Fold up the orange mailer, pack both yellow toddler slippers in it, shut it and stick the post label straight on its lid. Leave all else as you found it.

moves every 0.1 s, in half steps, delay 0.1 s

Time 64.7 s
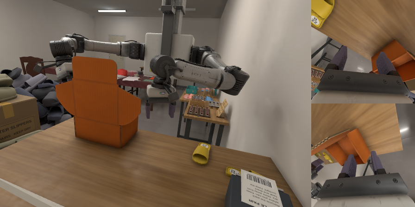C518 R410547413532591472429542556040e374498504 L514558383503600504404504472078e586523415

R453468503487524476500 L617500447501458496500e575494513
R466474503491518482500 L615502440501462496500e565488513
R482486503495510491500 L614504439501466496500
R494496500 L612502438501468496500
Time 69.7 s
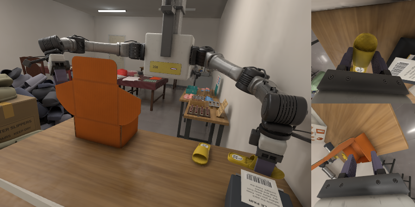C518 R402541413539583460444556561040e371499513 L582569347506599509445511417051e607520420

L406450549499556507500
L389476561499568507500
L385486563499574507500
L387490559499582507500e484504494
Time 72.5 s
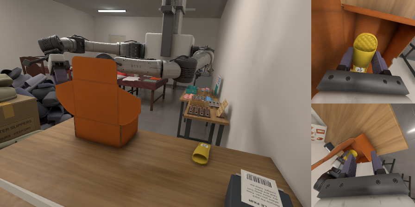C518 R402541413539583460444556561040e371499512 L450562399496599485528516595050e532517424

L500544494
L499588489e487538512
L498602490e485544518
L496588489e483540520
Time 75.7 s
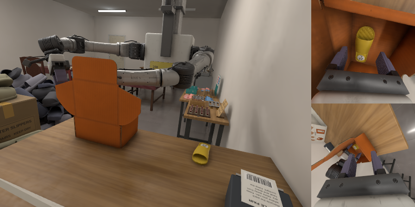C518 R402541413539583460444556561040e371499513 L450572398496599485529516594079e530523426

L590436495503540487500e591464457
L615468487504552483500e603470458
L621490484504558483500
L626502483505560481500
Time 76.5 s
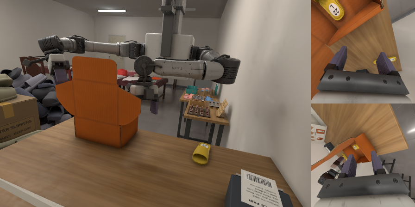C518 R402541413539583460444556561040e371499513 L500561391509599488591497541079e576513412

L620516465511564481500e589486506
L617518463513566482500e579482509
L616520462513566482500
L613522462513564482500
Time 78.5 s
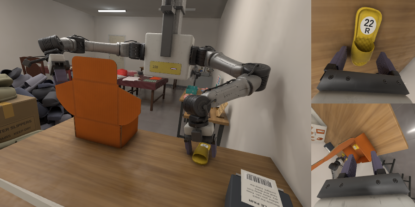C518 R402541413539583460444556561040e371499512 L549588374522597489587476457079e606519419

hold
hold
L500504500498500499494
hold
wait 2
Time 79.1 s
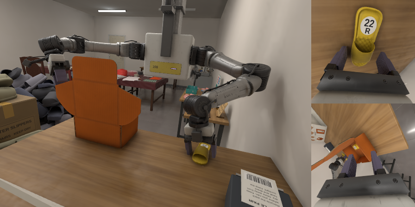C518 R402541413539583460444556561040e371499513 L549588375521597489587476457073e606519419

L503504500498500499494
hold
L503502500500500497494
hold
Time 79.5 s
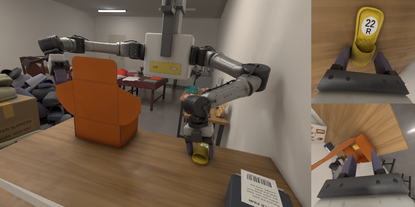C518 R402541413539583460444556561040e371499513 L549589375521597489587476456062e606519419

L503500500498500499494
hold
L500500500500500500494
hold
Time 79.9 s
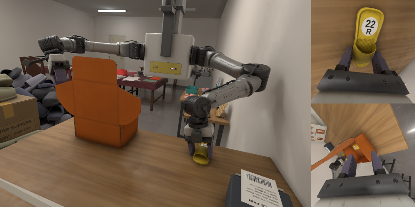C518 R402541413539583460444556561040e371499513 L550589375522597489587475456054e606519419

hold
L500502500500500500494
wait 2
L493470502e503476497
L482436506502496501500
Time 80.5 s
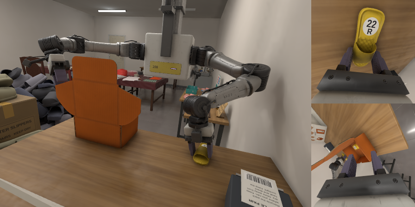C518 R402541413539583460444556561040e371499513 L549588375522597489587475457051e606517419

L458414512500480503500
L434416523498460506500
L409430533498440509500
L397446539497428510500
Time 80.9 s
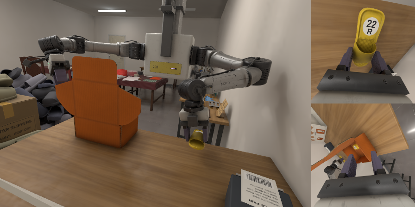C518 R402541413539583460444556561040e371499513 L539571378521598492595478476051e600511416

L390456541497422510500e425494481
L387460541497422510500e418494483
L386468540498424509500e414500488
L381478539499430507500e407506492
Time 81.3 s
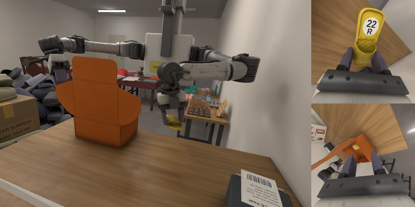C518 R402541413539583460444556561040e371499512 L515561388515599501594485532051e582510413

L380490537500434503500e398508498
L380498537502438501500e397510505
L380500537502440501500e394506511
L381498536502442501500
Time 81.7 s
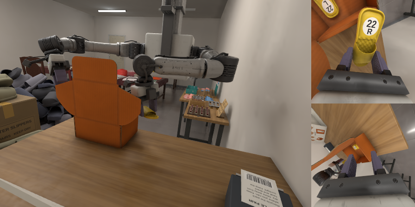C518 R402541413539583460444556561040e371499512 L492559395512599508572486568051e565512413

L386498533502446501500
L399502530500452503500
L423512524500462503500
L446520517500472500500
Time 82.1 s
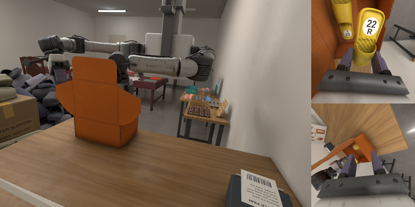C518 R402541413539583460444556561040e371499512 L466559403506599514536485592051e540514419

L474516509500486500500
hold
hold
hold
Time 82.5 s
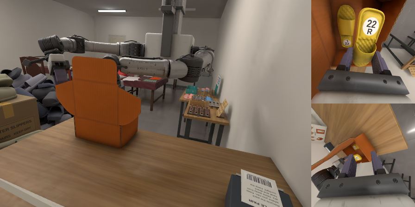C518 R402541413539583460444556561040e371499513 L461562405505599515528484595051e537515421

L502544504500500500500
L504588508e501546508
L504602514e501548511
L504590511
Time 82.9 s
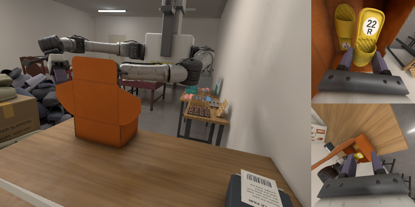C518 R402541414539583460444556561040e371499513 L461574406505599515528484595051e537522422

L502570507
L502552507
L502526504
L500508500
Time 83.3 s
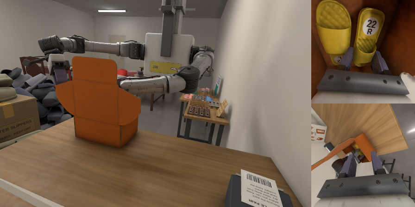C518 R402541413539583460444556561040e371499513 L462587408505599515528484595052e537528424

hold
hold
L500500500500500500500
hold
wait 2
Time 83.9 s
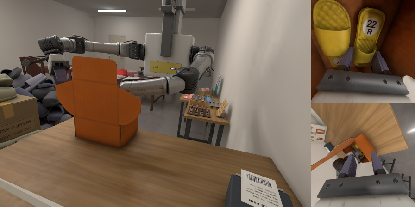C518 R402541413539583460444556561040e371499513 L462587408505599516528483595051e536528424

L500500500500500500513
hold
hold
hold
hold
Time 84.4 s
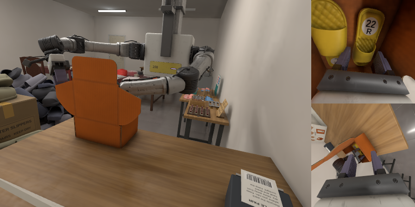C518 R402541413539583460444556561040e371499513 L462587408505599516528483595064e536528424

hold
R500498500 L500498500
R500488500e500488500 L500488500e500488500
R500474500e500474500 L500474500e500474500
R500460500e500462500 L498460499e500460500
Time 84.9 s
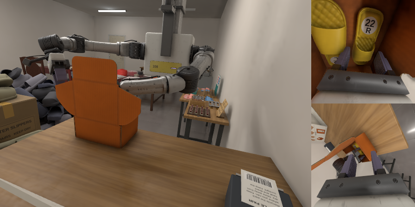C518 R402538414539583460444556561040e371497513 L462584408505599516528483595064e536526424

R500450500e500456500 L500450500e501454498
R500448500e500454500 L500448500e501452498
R500452500e500454500 L500452500e501454498
R500458500e500458500 L500458500e500458500
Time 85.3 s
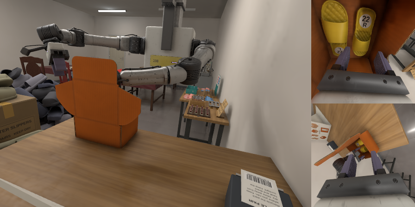C518 R402528414539583460444556561040e371487513 L462574408505599516528483595064e537515424

R500462500e500460500 L500460500e500460500
R500462500e500460500 L500462500e500462500
R500464500e500464500 L500464500e500464500
R500464500e500464500 L499464502e500464500
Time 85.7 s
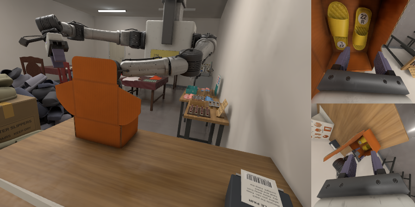C518 R402520414539583460444556561040e371480513 L462566408505599516528483595064e537509424

R500466500e500466500 L500466500e500466500
R500466500e500466500 L500468500e499466502
R500474500e500466500 L500472500e497466503
R500484500e500474500 L500484500e497476503
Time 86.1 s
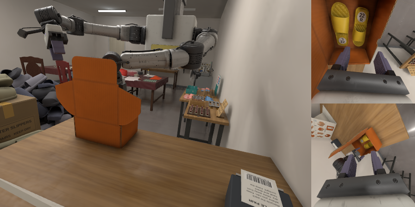C518 R402513414539583460444556561040e371473513 L462559408505599516527483595064e537501424

R500496500
hold
hold
hold
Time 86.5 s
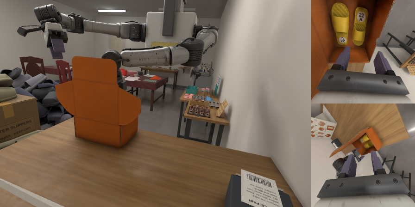C518 R402512414539583460444556561040e371470513 L462558408505599516528483595064e536499424

L500498500
B497500494
B491500479
B483500462
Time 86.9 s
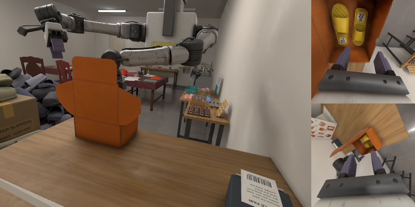C518 R400511417538583459445556562040e371470518 L459557410505599515530484594064e534498425

B479500454
B481499459
B489498474
hold
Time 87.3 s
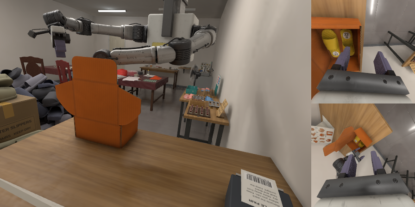C518 R389512441533583455453556568040e373470543 L447558427507599515541483590064e524498432

hold
hold
hold
hold
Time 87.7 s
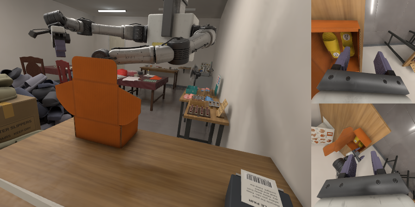C518 R389512440533583455453556568040e372470542 L447558426507599515540483590064e524498432

hold
hold
R504512485498498499460 L528496482500498506466
R509526468497496495500 L559492464502498510500
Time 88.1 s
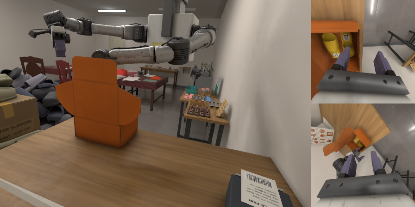C518 R389512439534583455452556568040e373470541 L449557425506599515540484590064e527499430

R516536456495494493500 L587488443503496513500
R515538455495494493500 L595484439503496518500
R514544449494494492500 L604484436503496518500e630498460
R516548443495494491500 L606484433503496518500e627494471
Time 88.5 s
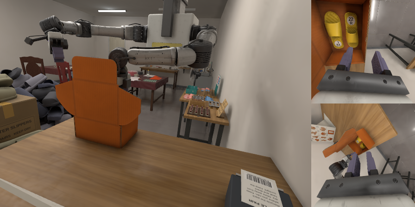C518 R392521429540579454453561563011e375475531 L469554412494598517540487591043e552499420

R518548442494494492500 L603480433505494519500e623494481
R518548442494494492500 L602476437506494521500e620496491
R516550443494492492500 L603468440506494524500e618494500
R515546445494492492500 L597458440505494528500
